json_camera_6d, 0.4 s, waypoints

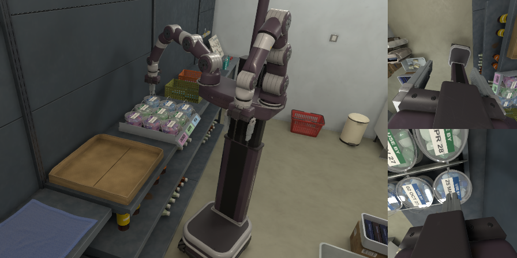R -288 -253 1961, -9 87 48, -95 -22 22, 3. L 177 14 1163, -8 87 49, -79 -36 50, 94. Base. Camera 905, 9 -87 -49
{"right": {"position": [-0.288, -0.253, 1.961], "rotation": [-0.295, 0.437, -0.850, -0.951, -0.216, 0.220], "gripper": 0.003}, "left": {"position": [0.177, 0.014, 1.163], "rotation": [-0.609, 0.342, -0.716, -0.789, -0.356, 0.501], "gripper": 0.094}, "base": [0.000, 0.000, 0.000]}

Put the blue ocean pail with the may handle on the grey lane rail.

{"right": {"position": [-0.289, -0.246, 1.965], "rotation": [-0.296, 0.437, -0.850, -0.951, -0.217, 0.219], "gripper": 0.000}, "left": {"position": [0.177, 0.014, 1.163], "rotation": [-0.609, 0.341, -0.716, -0.788, -0.357, 0.501], "gripper": 0.094}, "base": [0.000, 0.000, 0.000]}
